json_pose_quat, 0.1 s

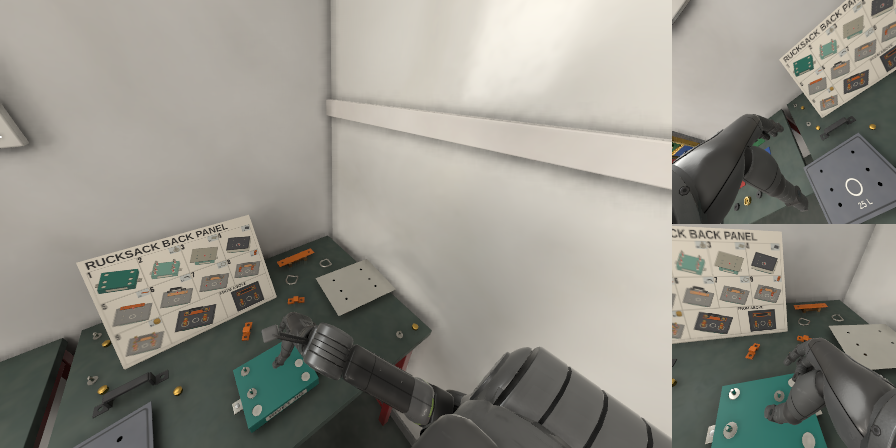R 391 -109 944, 28 47 -84, 87 -50 0, 46, tips 15 4 125, 15 88 125, 6 43 74, -10 40 66, -21 39 60. L 414 328 1139, 0 0 -100, -100 0 0, 96, tips 15 12 123, 21 -106 124, 4 -106 125, -13 -107 122, -28 -104 102. Base. Head -35 33. Camera 63 -50 1496, 69 -48 -54, -57 -82 0
{"right": {"position": [0.391, -0.109, 0.944], "rotation": [0.143, -0.830, -0.479, -0.248], "gripper": 0.046, "thumb": [0.015, 0.004, 0.125], "index": [0.015, 0.088, 0.125], "middle": [0.006, 0.043, 0.074], "ring": [-0.010, 0.040, 0.066], "little": [-0.021, 0.039, 0.060]}, "left": {"position": [0.414, 0.328, 1.139], "rotation": [0.001, 0.707, -0.707, 0.001], "gripper": 0.096, "thumb": [0.015, 0.012, 0.123], "index": [0.021, -0.106, 0.124], "middle": [0.004, -0.106, 0.125], "ring": [-0.013, -0.107, 0.122], "little": [-0.028, -0.104, 0.102]}, "base": [0.000, 0.000, 0.000], "head": [-0.611, 0.575]}

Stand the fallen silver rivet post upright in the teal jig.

{"right": {"position": [0.392, -0.108, 0.944], "rotation": [0.130, -0.816, -0.528, -0.196], "gripper": 0.032, "thumb": [0.014, 0.015, 0.125], "index": [0.015, 0.076, 0.125], "ring": [-0.010, 0.041, 0.065]}, "left": {"rotation": [0.002, 0.707, -0.707, 0.000]}}
